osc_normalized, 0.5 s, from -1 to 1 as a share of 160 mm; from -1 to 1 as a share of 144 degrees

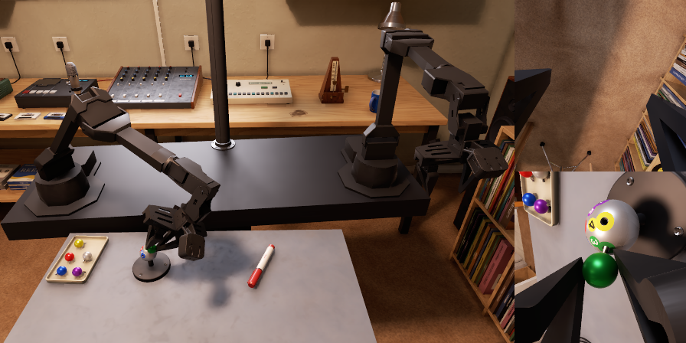R 357 -161 84, 2 -67 -74, -30 70 -65, 21. L 396 473 233, 1 6 -100, 0 100 6, 66. Camera 977 30 682, -84 7 -54, 8 100 -1

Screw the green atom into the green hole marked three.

[0.000, 0.000, 0.000, 0.010, -0.275, -0.302, 0.50, 0.000, 0.000, 0.000, 0.000, 0.000, 0.000, -1.00]
